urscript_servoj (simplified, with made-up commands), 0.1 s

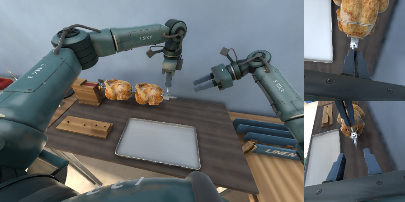R joints 68 16 -43 61 -80 87 -61, 569 -11 192, -12 81 -57, 99 14 0, 40. L joints 101 21 -94 70 -81 93 142, 553 109 185, 0 0 -100, 100 5 0, 5. Torso joints 392. Base. Camera 108 29 477, 70 25 -67, 34 -94 0
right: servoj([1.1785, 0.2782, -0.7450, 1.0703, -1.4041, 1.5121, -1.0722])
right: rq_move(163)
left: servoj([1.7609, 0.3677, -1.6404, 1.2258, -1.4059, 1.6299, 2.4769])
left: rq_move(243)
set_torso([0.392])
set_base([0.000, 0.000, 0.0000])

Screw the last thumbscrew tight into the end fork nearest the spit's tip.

left: servoj([1.7580, 0.3699, -1.6414, 1.2328, -1.4075, 1.6263, 2.4810])
left: rq_move(254)
set_base([0.000, 0.000, 0.0002])
